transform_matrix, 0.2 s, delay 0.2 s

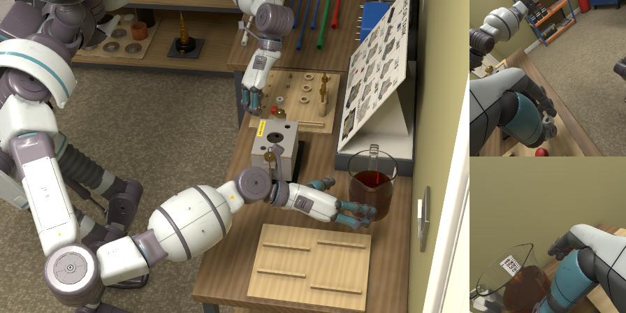R 878 -229 942, 58 65 -50, 75 -67 0, 116, tips 22 -11 153, 30 126 155, 6 126 154. L 585 124 909, -1 -1 -100, 17 99 -1, 9, tips 23 -43 153, 34 -73 155, 8 -73 154. Base. Camera 934 -1412 2238, -19 69 -70, 98 20 -7
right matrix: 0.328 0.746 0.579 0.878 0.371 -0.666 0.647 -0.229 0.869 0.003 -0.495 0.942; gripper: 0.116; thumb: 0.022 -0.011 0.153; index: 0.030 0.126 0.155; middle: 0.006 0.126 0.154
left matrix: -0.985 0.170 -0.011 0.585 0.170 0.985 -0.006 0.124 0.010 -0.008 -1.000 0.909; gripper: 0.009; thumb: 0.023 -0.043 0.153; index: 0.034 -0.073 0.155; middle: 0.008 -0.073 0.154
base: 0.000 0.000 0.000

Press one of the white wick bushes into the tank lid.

right matrix: 0.328 0.746 0.580 0.878 0.371 -0.666 0.648 -0.229 0.869 0.003 -0.495 0.942; gripper: 0.117; thumb: 0.021 -0.010 0.153; index: 0.030 0.127 0.155; middle: 0.006 0.127 0.154
left matrix: -0.985 0.170 -0.011 0.586 0.170 0.985 -0.006 0.123 0.010 -0.007 -1.000 0.951; gripper: 0.000; thumb: 0.021 -0.057 0.149; index: 0.032 -0.065 0.152; middle: 0.008 -0.066 0.151
